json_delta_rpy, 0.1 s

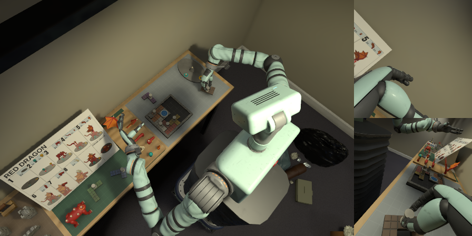R 407 -265 66, -38 5 -92, 14 99 0, 3, tips 12 28 105, 13 49 105, 6 37 54. L 479 206 266, 36 -92 12, -93 -36 2, 81, tips 13 10 103, 18 -89 104, 3 -89 105. Base. Camera 88 426 1265, 24 -33 -91, -72 -69 6

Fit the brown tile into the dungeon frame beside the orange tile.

{"right": {"position": {"x": 6.6, "y": 11.7, "z": 0.9}, "rotation": {"roll": -0.2, "pitch": 0.2, "yaw": -6.8}, "grip": 0.00}}
